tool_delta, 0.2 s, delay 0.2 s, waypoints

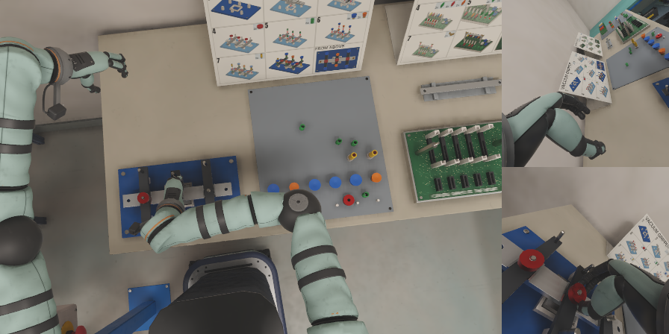R -195 984 99, 0 100 1, 7 -1 100, 14, tips 4 26 103, 20 54 105, 5 51 104. L -298 746 311, 0 100 0, -79 0 -62, 50, tips 13 -8 105, 20 -71 106, 5 -71 106. Base. Camera 1042, 0 99 17, 100 0 0

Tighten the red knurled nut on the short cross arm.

R505498500501500440516t505491501i500507500m500510500 L499502500500500500500t500500500i500499500m500499500 B500500500
